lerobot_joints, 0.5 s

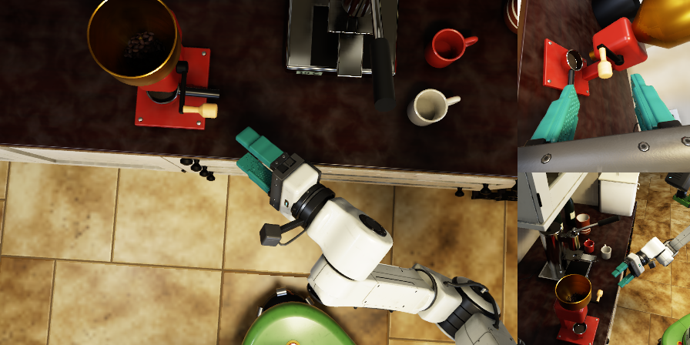R joints -42 26 -64 122 1 -63 135, 330 606 1096, -12 95 -30, 32 33 89, 61. Torso joints 478. Camera 280 518 1891, 5 6 -100, 75 -66 0
{"j1.pos": -42.3, "j2.pos": 26.4, "j3.pos": -64.3, "j4.pos": 122.2, "j5.pos": 1.0, "j6.pos": -63.3, "j7.pos": 135.2, "grip.pos": 65, "t1.pos": 478.0}

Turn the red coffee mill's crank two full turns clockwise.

{"done": true}
